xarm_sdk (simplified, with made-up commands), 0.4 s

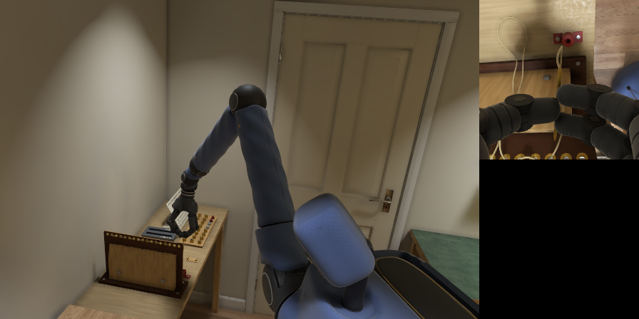R 296 -886 221, 15 18 -97, -83 55 -3, 0, tips 0 -11 159, 15 7 160, -15 7 160. Base. Camera 442 475 1073, -26 -91 -33, -97 25 7
arm.set_servo_cartesian([296.3, -885.6, 221.2, -178.2, 13.4, -123.3])
arm.set_gripper_position(0)
arm.move_thumb(0.0, -10.6, 158.5)
arm.move_index(15.2, 7.0, 160.0)
arm.move_middle(-15.2, 6.8, 160.1)
base.move(0.0, 0.0, 0.0)

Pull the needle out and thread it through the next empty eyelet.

arm.set_servo_cartesian([306.8, -860.0, 211.7, -179.6, 11.8, -114.5])
arm.move_thumb(0.0, -4.1, 155.0)
arm.move_index(15.2, 1.5, 157.5)
arm.move_middle(-15.2, 1.8, 157.2)
